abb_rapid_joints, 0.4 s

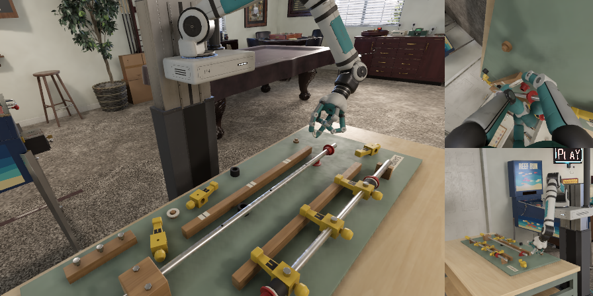R joints -38 60 88 -32 70 70, 490 182 76, -8 -70 -71, 99 -15 4, 39, tips 0 28 99, 21 -7 151, 16 22 108, -16 22 108, -21 -7 152. Torso joints 771. Base. Camera 865 -600 452, -67 58 -47, 67 74 -6
MoveAbsJ [-38.5,60.4,87.7,-32.1,70.2,69.7], vmax, fine, tool0;
g_MoveTo 39.1;
Set_thumb [0.0,28.4,99.5];
Set_index [21.4,-7.4,151.3];
Set_middle [15.8,21.7,107.8];
Set_ring [-16.1,22.0,108.3];
Set_little [-21.5,-7.2,151.7];
Set_torso [770.8];
Set_base [0.0,0.0,0.0];

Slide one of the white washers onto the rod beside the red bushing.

MoveAbsJ [-37.8,60.5,86.1,-32.5,69.7,51.3], vmax, fine, tool0;
g_MoveTo 38.7;
Set_thumb [0.0,28.3,99.5];
Set_index [12.7,-6.2,148.2];
Set_middle [15.8,21.8,107.9];
Set_ring [-15.7,22.4,108.1];
Set_little [-12.7,-6.2,148.6];
Set_base [0.0,0.1,0.0];
